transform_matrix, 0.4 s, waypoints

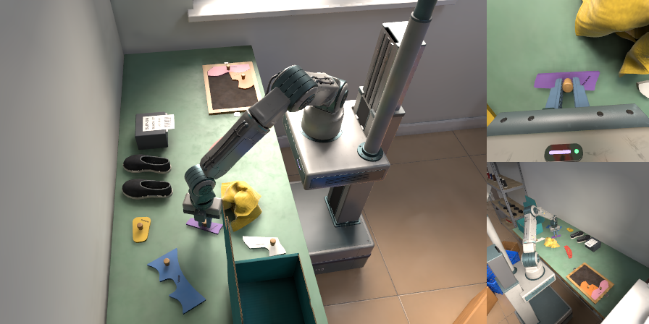R 528 322 823, 0 -1 -100, -94 35 0, 16. Base. Camera 535 1014 1936, -12 -63 -77, -99 16 1
matrix: -0.347 -0.938 -0.002 0.528 -0.938 0.347 -0.008 0.322 0.008 -0.001 -1.000 0.823; gripper: 0.016
base: 0.000 0.000 0.000

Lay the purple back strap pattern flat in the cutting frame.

matrix: -0.348 -0.938 -0.002 0.527 -0.938 0.348 -0.008 0.322 0.008 -0.001 -1.000 0.867; gripper: 0.001
